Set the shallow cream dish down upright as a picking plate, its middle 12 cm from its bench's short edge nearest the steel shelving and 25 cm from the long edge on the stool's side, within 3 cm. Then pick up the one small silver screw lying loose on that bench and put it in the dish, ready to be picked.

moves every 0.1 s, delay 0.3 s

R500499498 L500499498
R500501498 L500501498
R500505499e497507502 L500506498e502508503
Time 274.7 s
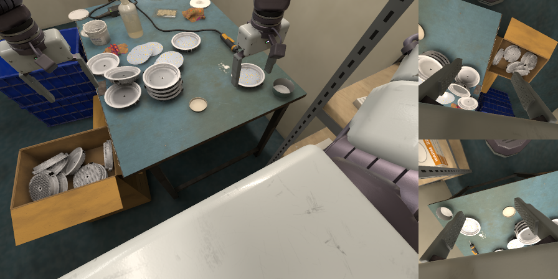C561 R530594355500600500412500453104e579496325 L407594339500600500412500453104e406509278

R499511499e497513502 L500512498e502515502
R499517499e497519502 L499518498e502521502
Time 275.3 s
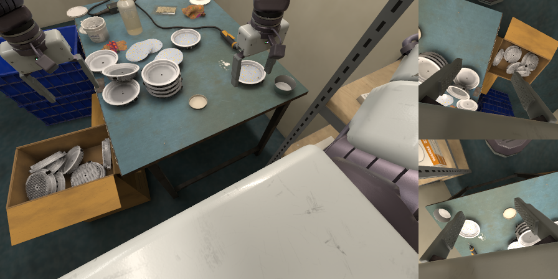C561 R530595355500600500412500453104e579496326 L407595339500600500412500453104e406510279

R500518498e497521501 L500519498e502522502
R500520498e497522502 L500520498e502523502
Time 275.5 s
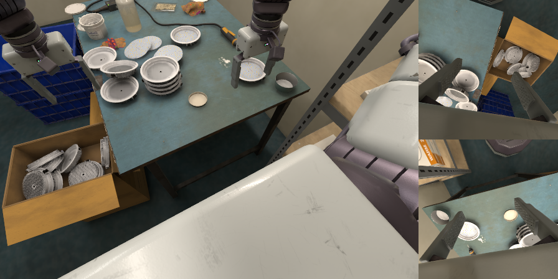C561 R530596355500600500412500453104e579497326 L407596339500600500412500453104e406510279

R499519499e497521501 L499519498e502522502
R499519499e497521501 L499520499e502523502
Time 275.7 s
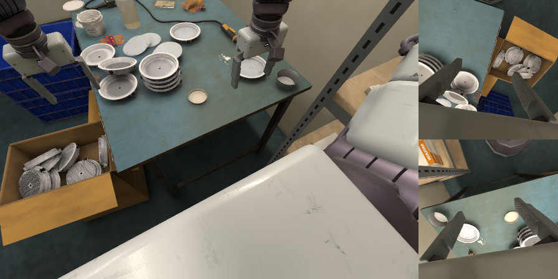C561 R530596355500600500412500453104e579496326 L408596339500600500412500453104e406510279

R500519499e498521501 L500520499e502523503
R500520498e498521502 L500520498e502523503
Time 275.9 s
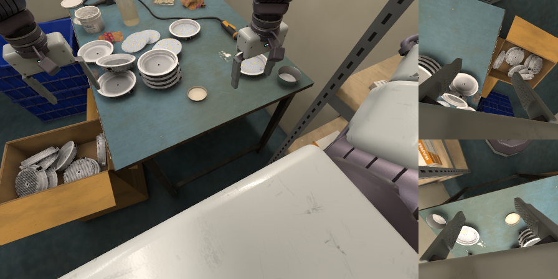C561 R530596355500600500412500453104e578496326 L407595339500600500412500453104e406510279

R500519498e497521502 L500519498e502522502
R500519498e497521502 L500520498e502522502
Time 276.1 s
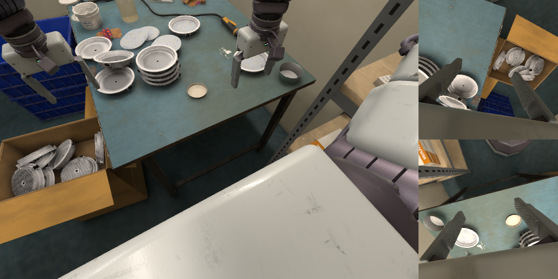C561 R530596355500600500412500453104e579496326 L407595339500600500412500453104e406510279

R500519499e497521502 L500520498e502522502
R499519499e497520502 L500519498e502522502
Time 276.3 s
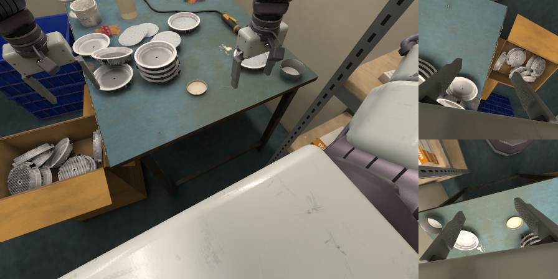C561 R530596355500600500412500453104e578496326 L407595339500600500412500453104e406510279

R499519499e497521501 L500519498e502522502
R500516499e498520500 L499517498e503521502
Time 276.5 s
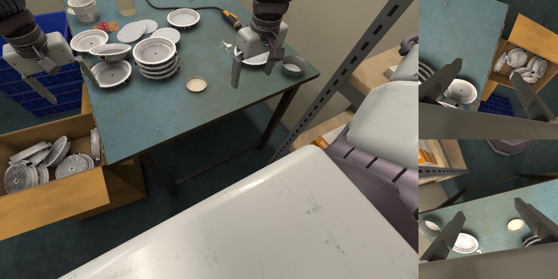C561 R530596355500600500412500453104e579496326 L407596339500600500412500453104e406510279

R500510499e498516499 L499511499e504517502
R500504498 L500505499e504509502
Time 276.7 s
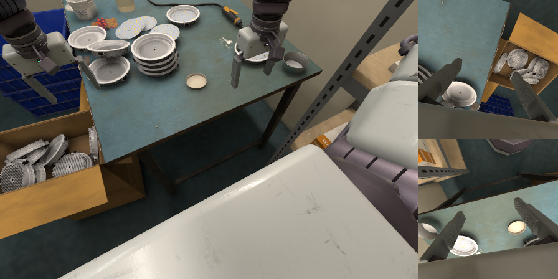C561 R530596355500600500412500453104e578496326 L408595339500600500412500453104e406510279

Le502504502
hold
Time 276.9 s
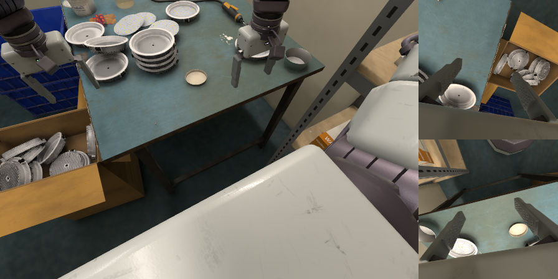C561 R530594355500600500412500453104e579496326 L407594339500600500412500453104e406509279

hold
hold
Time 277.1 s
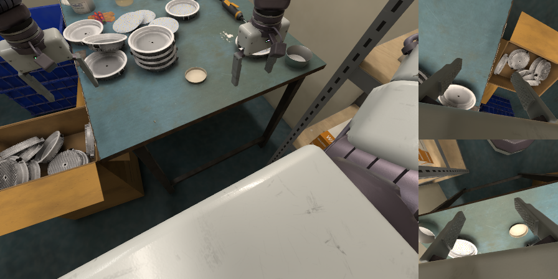C561 R530593355500600500412500453104e579495325 L407594340500600500412500453104e406509279

L506501502502501500492
L514501506503503501500
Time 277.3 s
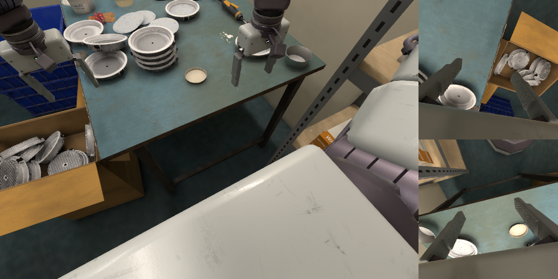C561 R530594355500600500412500453104e579496326 L407594340500600500412500453104e406509279

L525503513506505501500
L535504520508507501500
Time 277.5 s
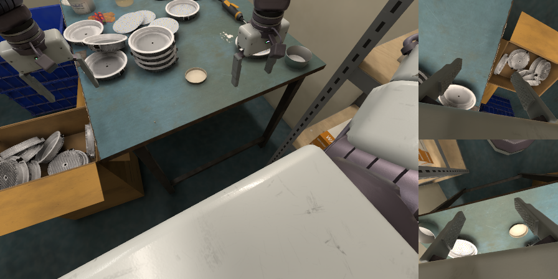C561 R530594355500600500412500453104e579496326 L408594340500600501411500453103e406509279

L542506524509508502500
L546506527511509502500e519504513
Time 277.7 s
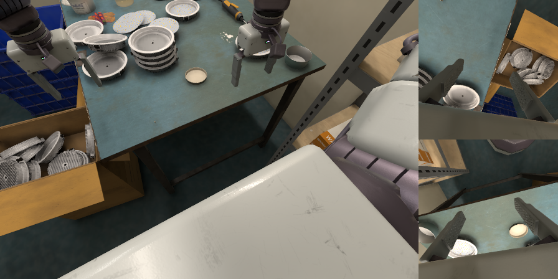C561 R530594355500600500412500453104e579496326 L413595343499600505410501457096e407510279

L548505528512510502500
L549505528512511502500
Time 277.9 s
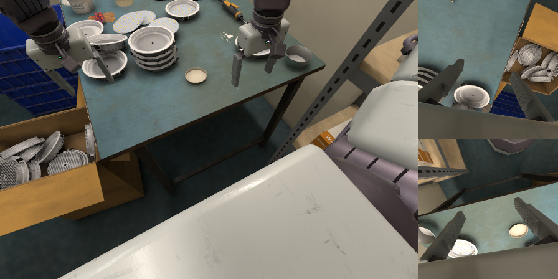C561 R530594355500600500412500453104e579496326 L422596348498599511407502462096e410511282

L550505528512510502500
L550505528512510502500e528509516
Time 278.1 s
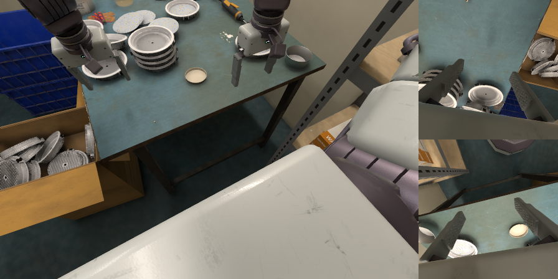C561 R530594355500600500412500453104e579496326 L432597355497598519405503469096e414511284

L549505528512510502500e530508515
L549506528512510502500e532511515
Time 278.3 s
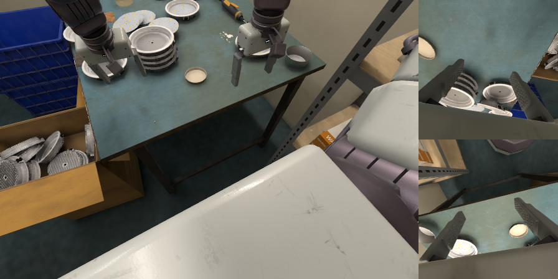C561 R530594355500600500412500453104e579496326 L443599361498596528403504477096e419513288

L549508528512510502500e532516515
L548510527511509502500e531524515
